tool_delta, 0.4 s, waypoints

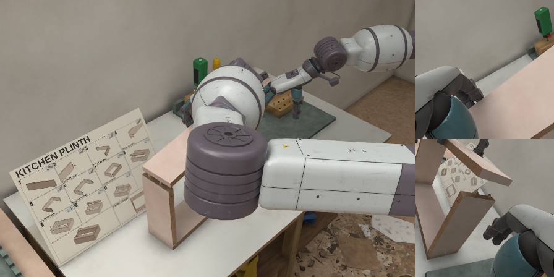R 231 882 1208, -16 99 -2, -99 -16 -5, 113, tips 21 -9 153, 33 125 155, 9 125 154. L 4 788 1001, 0 100 1, 76 1 -65, 93, tips 22 -1 153, 29 -114 154, 5 -114 155. Base. Camera 1078, 0 63 77, 100 0 0

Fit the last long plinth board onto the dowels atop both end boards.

R500500499500500500501t500500500i500499500m500500500 L499501509499493502485t502452495i500531498m500516499 B500500500
